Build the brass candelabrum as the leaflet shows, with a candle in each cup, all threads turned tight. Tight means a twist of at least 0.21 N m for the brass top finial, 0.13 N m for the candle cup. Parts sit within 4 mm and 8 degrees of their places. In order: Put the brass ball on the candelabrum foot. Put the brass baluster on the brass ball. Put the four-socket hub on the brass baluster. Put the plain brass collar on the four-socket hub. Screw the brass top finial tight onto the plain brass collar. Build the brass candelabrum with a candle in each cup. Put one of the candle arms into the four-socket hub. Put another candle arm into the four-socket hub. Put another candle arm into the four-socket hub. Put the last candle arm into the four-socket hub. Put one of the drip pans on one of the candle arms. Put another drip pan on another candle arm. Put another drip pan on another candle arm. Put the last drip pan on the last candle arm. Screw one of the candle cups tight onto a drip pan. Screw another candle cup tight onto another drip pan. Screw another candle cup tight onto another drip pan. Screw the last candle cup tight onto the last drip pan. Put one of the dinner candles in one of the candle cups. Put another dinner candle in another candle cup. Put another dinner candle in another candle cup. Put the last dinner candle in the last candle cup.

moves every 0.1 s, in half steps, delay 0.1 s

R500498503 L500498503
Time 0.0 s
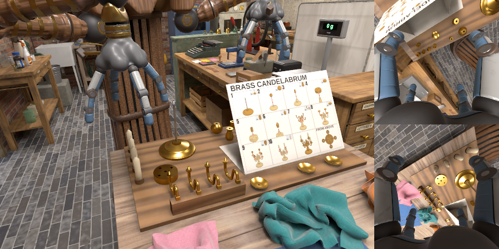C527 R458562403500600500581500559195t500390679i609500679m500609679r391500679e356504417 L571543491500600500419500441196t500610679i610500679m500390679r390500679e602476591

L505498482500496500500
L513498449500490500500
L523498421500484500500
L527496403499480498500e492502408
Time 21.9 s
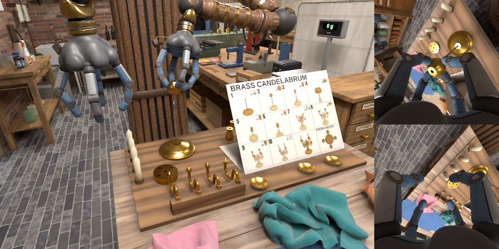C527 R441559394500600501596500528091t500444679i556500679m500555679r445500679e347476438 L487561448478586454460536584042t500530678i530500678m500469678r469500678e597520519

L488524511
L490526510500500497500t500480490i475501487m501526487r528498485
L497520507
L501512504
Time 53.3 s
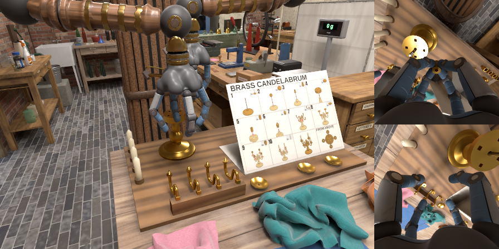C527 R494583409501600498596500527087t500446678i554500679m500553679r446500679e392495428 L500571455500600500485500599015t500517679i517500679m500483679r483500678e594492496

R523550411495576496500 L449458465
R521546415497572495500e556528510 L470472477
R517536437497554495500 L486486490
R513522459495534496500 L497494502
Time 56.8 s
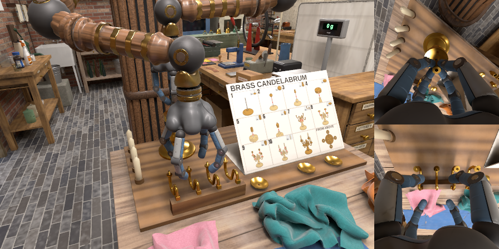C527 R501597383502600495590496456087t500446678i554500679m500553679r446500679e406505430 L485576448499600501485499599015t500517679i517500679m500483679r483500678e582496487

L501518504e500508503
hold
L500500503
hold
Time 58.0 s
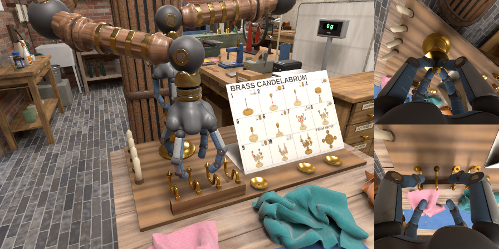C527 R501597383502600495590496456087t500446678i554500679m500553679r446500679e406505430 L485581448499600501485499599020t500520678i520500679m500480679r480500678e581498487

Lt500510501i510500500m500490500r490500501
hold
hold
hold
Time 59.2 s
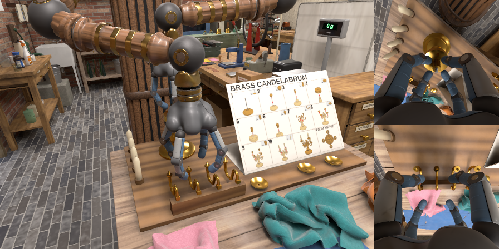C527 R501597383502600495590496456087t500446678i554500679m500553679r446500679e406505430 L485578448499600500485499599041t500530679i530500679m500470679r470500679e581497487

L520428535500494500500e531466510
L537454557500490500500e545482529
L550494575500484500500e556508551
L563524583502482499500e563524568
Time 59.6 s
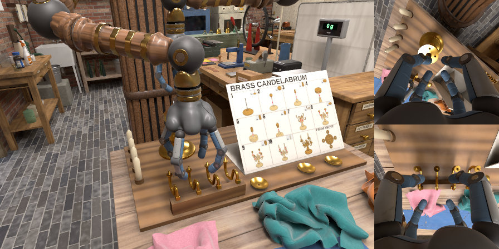C527 R501597383502600495590496456087t500446678i554500679m500553679r446500679e406505430 L491566457499600500480500598041t500530679i530500679m500470679r470500679e588491490

L575532579502482499500e569522581
L585530565502482499500e569514588
L592530551502482499500e569506595
L596530543502482499500e566502601
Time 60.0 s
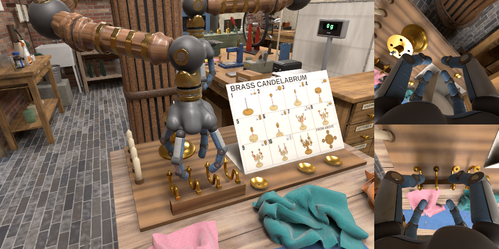C527 R501597383502600494590496456087t500446678i554500679m500553679r446500679e406505430 L508572472499600500466500594041t500530679i530500679m500470679r470500679e603495507

L596528540502482499500e561494601
L598526539502482499500e555490603
L597526537502482499500e550488606
L597528537502482499500e542486605
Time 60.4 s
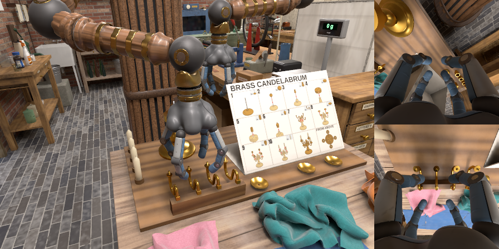C527 R501597383502600494590496456087t500446678i554500679m500553679r446500679e406505430 L530579480499600500453499588041t500530679i530500679m500470679r470500679e617495531

L597528537500482497500e535484602
L598528539500482497500e527484601
L597528537499482498500e520482598
L596526536500482500500
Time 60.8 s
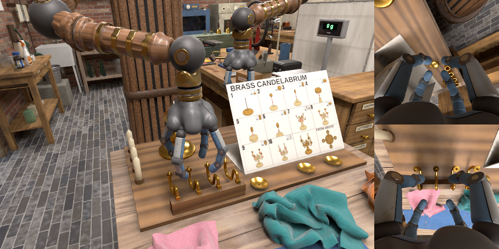C527 R501597383502600494590496456087t500446678i554500679m500553679r446500679e406505430 L552585488499600500441500581041t500530679i530500679m500470679r470500679e625491555

L597526534502480499500
L599528530500480497500
L600530525499482498500e501486568
L601530515500482500500e500486549
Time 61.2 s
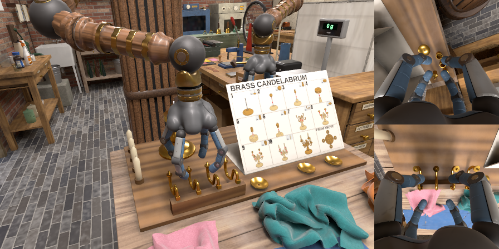C527 R501597383502600494590496456087t500446678i554500679m500553679r446500679e406505430 L575592495499600500430500572041t500530679i530500679m500470679r470500679e627488577

L601528505500482500500e497496534
L599530494500482497500e498504521
L596530487500482497500e498508504
L580524485499484498500e498508494
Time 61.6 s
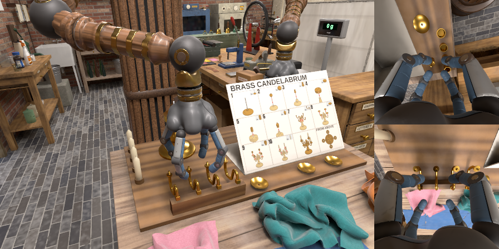C527 R501597383502600494590496456087t500446678i554500679m500553679r446500679e406505431 L597599495499600500421499561041t500530679i530500679m500470679r470500679e627487586

L556516485499488498500
L529508492
L508500497
hold
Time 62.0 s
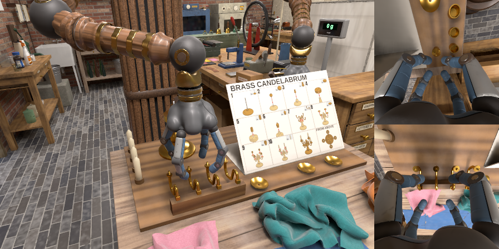C527 R501597383502600494590496456087t500446678i554500679m500553679r446500679e406505431 L609603492499600501417499556041t500530679i530500679m500470679r470500679e627488585

hold
hold
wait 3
L496498501
L494498499
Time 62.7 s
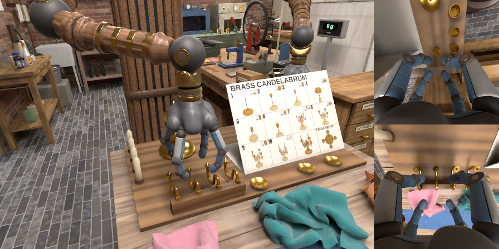C527 R501597383502600495590496456087t500446678i554500679m500553679r446500679e406505430 L608603492500600500417500556041t500530679i530500679m500470679r470500679e627488585

hold
hold
hold
L484524499
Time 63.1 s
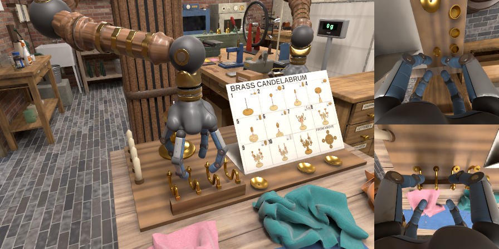C527 R501597383502600494590496456087t500446678i554500679m500553679r446500679e406505430 L608603492500600500417500556041t500530679i530500679m500470679r470500679e627488585

L472550498499498498500
L472558498
L482552498e491534477
L490542500
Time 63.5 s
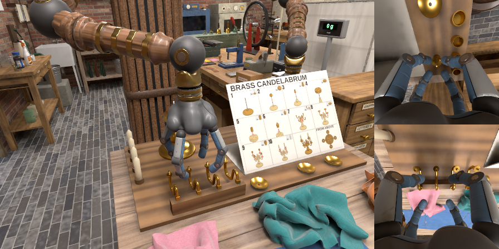C527 R501597383502600494590496456087t500446678i554500679m500553679r446500679e406505430 L604613491500600500416500555041t500530679i530500679m500470679r470500679e625495583

L496530501
L498516501
hold
hold
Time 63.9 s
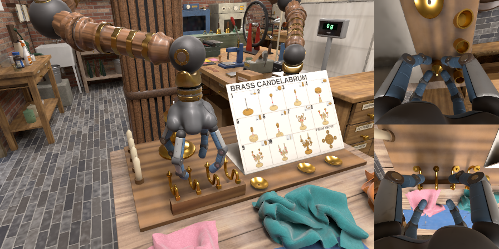C527 R501597383502600494590496456087t500446678i554500679m500553679r446500679e406505430 L603619491500600500416500555041t500530679i530500679m500470679r470500679e624499581

hold
Lt500494500i496500500m500505500r505500500
hold
Lt500494500i496500500m500505500r505500500
Lt500494500i495500500m500506500r506500500
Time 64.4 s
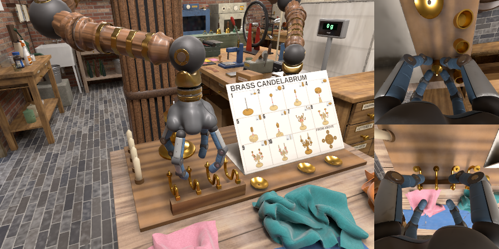C527 R501597383502600495590496456087t500446678i554500679m500553679r446500679e406505430 L603619491500600500416500555032t500525679i527500679m500474679r474500679e624499581

Lt500494500i495500500m500505500r506500500
Lt500499499i495500500m500506499r501500499
Li495500500m500501499r500500499
Lt500494497i496500498m500506497r507500497
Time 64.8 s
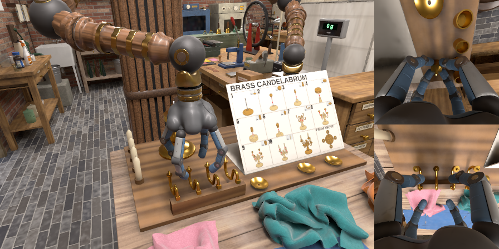C527 R501597383502600494590496456087t500446678i554500679m500553679r446500679e406505430 L603619491500600500416500555027t500523680i523500679m500476680r476500680e624499581

Lt500489496i492500495m500510495r513500495
Lt500489496i491500494m501512494r514500494
Lm500513494
hold
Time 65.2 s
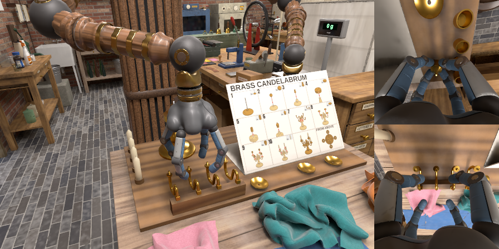C527 R501597383502600494590496456087t500446678i554500679m500553679r446500679e406505430 L603619491500600500416500555025t500521679i522500678m500477679r478500679e624499581

hold
L493468500
L483440497
L459434487500496500500t500490495i489501494m499514493r514501493e510476483
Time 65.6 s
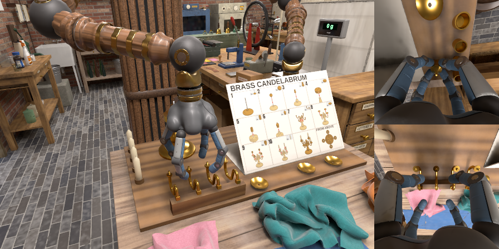C527 R501597383502600495590496456087t500446678i554500679m500553679r446500679e406505430 L602615491500600500416500555025t500521679i522500678m500477679r478500679e624498582

L432440477500492500500t500489495i488501494m499516492r515501492e506490467
L413450470500492500500t500488494i486501493m500517491r517501491e499506454
L407456468500492500500e497514446
L404460467501492502500e494520439
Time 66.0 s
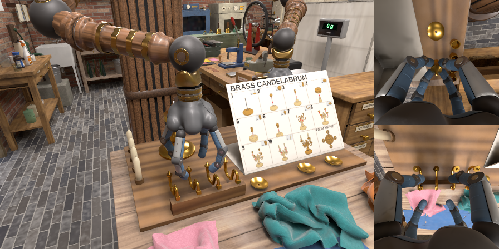C527 R501597383502600495590496456087t500446678i554500679m500553679r446500679e406505430 L587603486500600499414501551024t500521679i522500678m500477679r478500679e625495577

L404460467500490500500e493520434
L405460469500490500500e489520429
L405460469500492500500e486522427
L405460469500492500500e480522423
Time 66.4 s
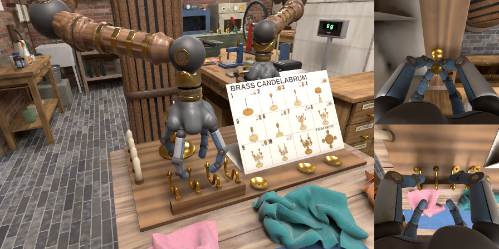C527 R501597383502600495590496456087t500446678i554500679m500553679r446500679e406505430 L567594478500600500410500544024t500521679i522500678m500477679r478500679e624499564

R497498502 L404460467500490500500e477522418
L404460467500490500500e472524415
L405460469500492500500e469522414
L405460469500492500500e465518412
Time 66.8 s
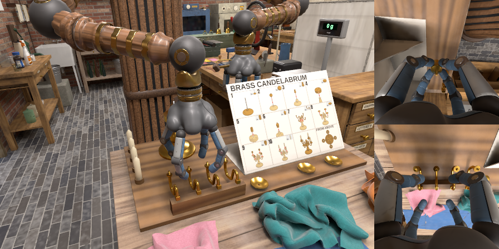C527 R501597383502600495590496456087t500446678i554500679m500553679r446500679e406505430 L546586471501600500407501537024t500521679i522500678m500477679r478500679e619504547

L405460469500492500500e459516409
L404460467500492500500e456514409
L404460467498490501500e449512409
L405460469498490501500e445510411
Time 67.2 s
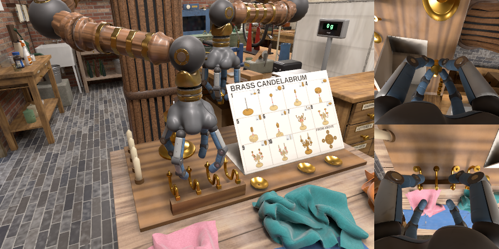C527 R501597383502600495590496456087t500446678i554500679m500553679r446500679e406505430 L526577463501600500405501531024t500521679i522500678m500477679r478500679e610507528

L407460468500492500500e441506412
L407460468500492500500m499516492e435502414
L405460469498490501500e433498418
L409462471498492501500e432494423
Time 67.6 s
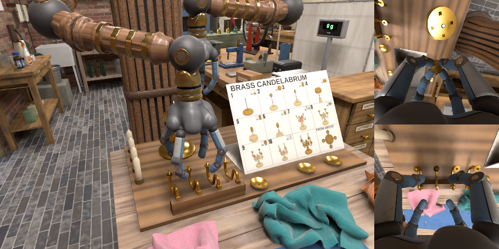C527 R501597383502600495590496456087t500446678i554500679m500553679r446500679e406505430 L505569456501600501403501524024t500521679i522500678m500477679r478500679e597509508

L416464474500492500500e433492429
L436472479498494501500e450492450
L459482487498496501500
L483490497
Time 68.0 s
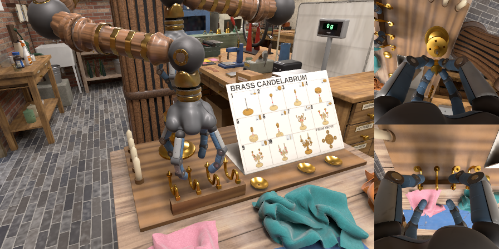C527 R501597383502600495590496456087t500446678i554500679m500553679r446500679e406505430 L489562450501600500402501519024t500521679i522500678m500477679r478500679e583507493

L497496502
hold
hold
L500498503
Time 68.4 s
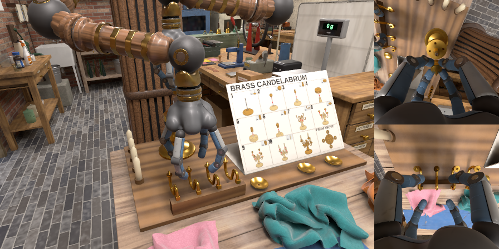C527 R501597383502600495590496456087t500446678i554500679m500553679r446500679e406505430 L488562450500600500402500518024t500521679i522500678m500477679r478500679e581507492

hold
hold
Li487499493r516500492
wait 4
L502498503
hold
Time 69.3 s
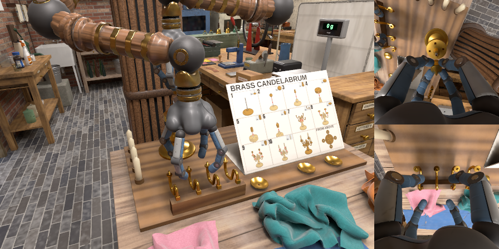C527 R501597383502600495590496456087t500446678i554500679m500553679r446500679e406505430 L488562450500600500402500518024t500520679i522500678m500477679r478500679e581507492

hold
L501498504
hold
L498500501500498500500
L493506497500492500500
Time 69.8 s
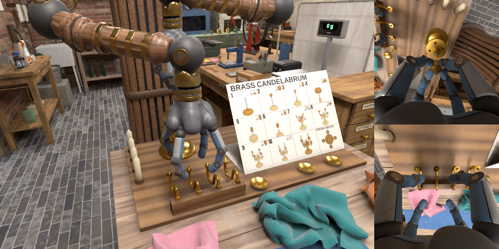C527 R501597383502600495590496456087t500446678i554500679m500553679r446500679e406505430 L488562450500600500402500518024t500520679i522500678m500477679r478500679e581507492

L487510495500486500500
L487514495500486500500
L489514495500488500500
L492516499
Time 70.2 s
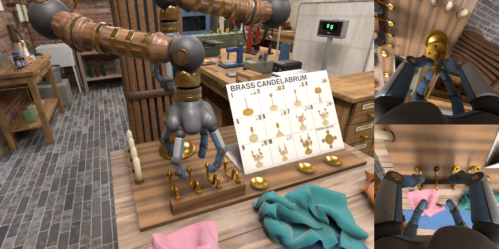C527 R501597383502600495590496456087t500446678i554500679m500553679r446500679e406505430 L486565449500600501400500509024t500520679i522500678m500477679r478500679e579509492

L496516501
L500512503
L501506502
L501506502
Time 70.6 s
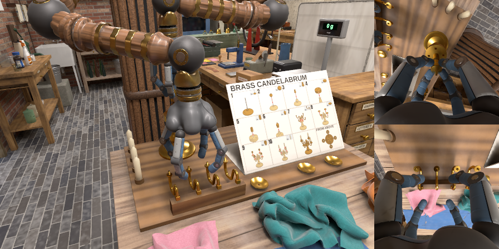C527 R501597383502600495590496456087t500446678i554500679m500553679r446500679e406505430 L485568448500600501400500508024t500520679i522500678m499477679r478500679e578511492

L500508503
L500504503
Le500494497
Lt499488494m501517492r516499492
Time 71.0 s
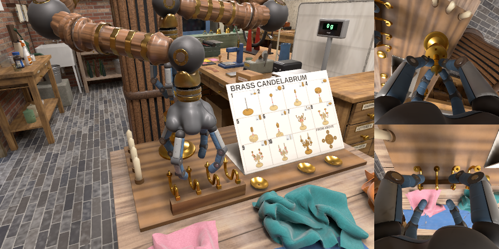C527 R501597383502600495590496456087t500446678i554500679m500553679r446500679e406505430 L485569448500600501400500508024t500520679i522500678m499477679r478500679e577512492

hold
hold
L501500502
L501502502
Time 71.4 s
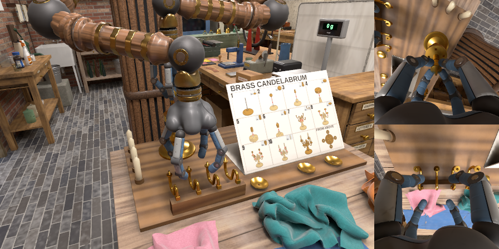C527 R501597383502600495590496456087t500446678i554500679m500553679r446500679e406505430 L485569448500600501400500508024t500520679i522500678m500477680r478499679e578511492

L500504503
L500504503500506500500
L501502504500542500500e506478491
L501502504500582500500
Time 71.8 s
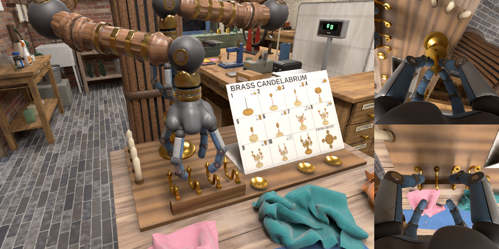C527 R501597383502600495590496456087t500446678i554500679m500553679r446500679e406505430 L485570448500600501401500513024t500520679i522500678m500477679r478500679e578512492

L502502503500598500500e515454482
L502502503500600500500
L502502503500600500500e510454483
L502502503500598500500
